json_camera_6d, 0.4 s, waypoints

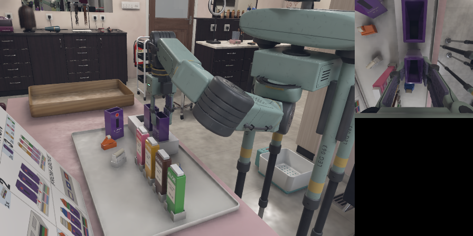R -55 2 913, -5 92 40, 89 -14 43, 36. Base. Camera 1343, 5 -92 -40
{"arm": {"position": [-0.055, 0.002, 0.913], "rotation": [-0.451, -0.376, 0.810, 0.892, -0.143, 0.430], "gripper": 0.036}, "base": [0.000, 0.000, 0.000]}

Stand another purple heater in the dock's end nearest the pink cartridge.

{"arm": {"position": [-0.055, 0.002, 0.913], "rotation": [-0.450, -0.376, 0.810, 0.892, -0.142, 0.430], "gripper": 0.050}, "base": [0.000, 0.000, 0.000]}
